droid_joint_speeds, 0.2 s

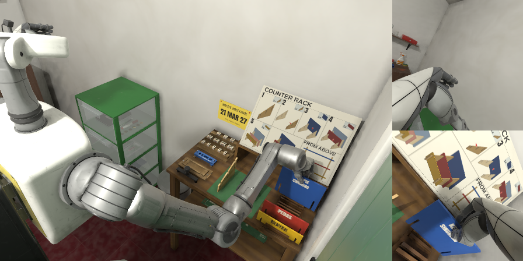R joints 34 29 7 78 11 -70 -8, 750 -538 171, 10 -33 -94, 99 1 11, 1, tips 17 42 134, 26 59 135, 6 59 135, -11 44 62. L joints -14 67 79 137 -115 85 -84, 387 490 597, 90 -25 -35, -34 -91 -23, 104, tips 9 10 133, 25 -112 135, 6 -113 135, -11 -113 131. Torso joints 799. Base. Camera -112 -583 947, 66 45 -61, 60 -80 5

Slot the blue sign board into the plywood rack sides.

[0.19, 0.11, 0.03, 0.25, 0.07, -0.46, 0.01, 1.00, 0.000, 0.000, 0.000, 0.000, 0.000, 0.000, 0.000, 0.000, 0.000, 0.000, 0.004, -0.005, 0.00, 0.00, 0.00, 0.00, 0.00, 0.00, 0.00, 0.00, 0.000, 0.000, 0.000, 0.000, 0.000, 0.000, 0.000, 0.000, 0.000, 0.000, 0.000, 0.000, 0.000, 0.000, 0.000, 0.00]
